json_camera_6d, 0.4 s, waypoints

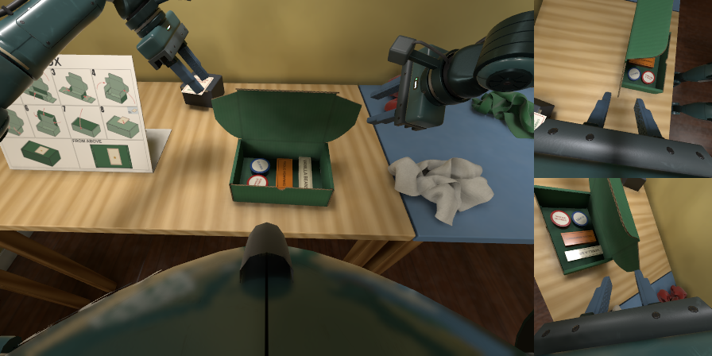R 213 -137 451, -27 -2 96, 15 -99 3, 40. L -148 -214 512, 50 53 68, -7 81 -58, 40. Base. Head 0 52. Camera 525, 0 -62 -79
{"right": {"position": [0.213, -0.137, 0.451], "rotation": [-0.950, -0.155, -0.271, 0.154, -0.988, 0.026], "gripper": 0.040}, "left": {"position": [-0.148, -0.214, 0.512], "rotation": [0.862, -0.247, -0.442, -0.065, 0.812, -0.581], "gripper": 0.040}, "base": [0.000, 0.000, 0.000], "head": [-0.001, 0.908]}

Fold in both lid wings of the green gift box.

{"right": {"position": [0.233, -0.185, 0.488], "rotation": [-0.883, -0.292, -0.367, 0.086, -0.870, 0.486], "gripper": 0.040}, "left": {"position": [-0.148, -0.214, 0.513], "rotation": [0.862, -0.247, -0.442, -0.066, 0.811, -0.581], "gripper": 0.040}, "base": [0.000, 0.000, 0.000], "head": [0.000, 0.906]}
